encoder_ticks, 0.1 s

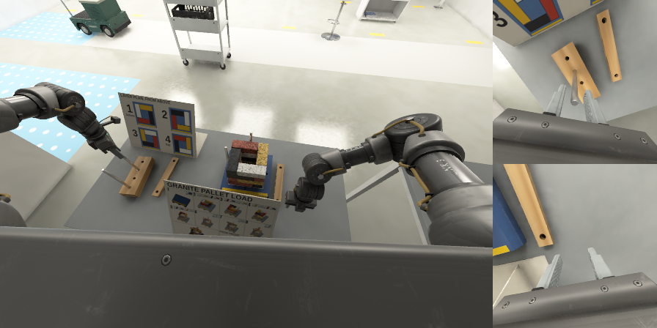R joints 72 26 -124 114 -56 -31 3, 341 -201 78, 0 0 -100, -15 -99 0, 50. L joints 90 56 -122 65 -60 13 -124, 517 589 196, 0 0 -100, -72 -69 0, 34. Torso joints 917. Base. Camera 118 3 797, 52 2 -86, 4 -100 0
2872,2340,634,3348,1408,1697,2080,50,3067,2685,665,2783,1361,2193,635,34,917,0,0,2048

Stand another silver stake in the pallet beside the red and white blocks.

2872,2340,633,3348,1408,1696,2080,50,3067,2686,665,2784,1360,2193,636,0,917,0,0,2048
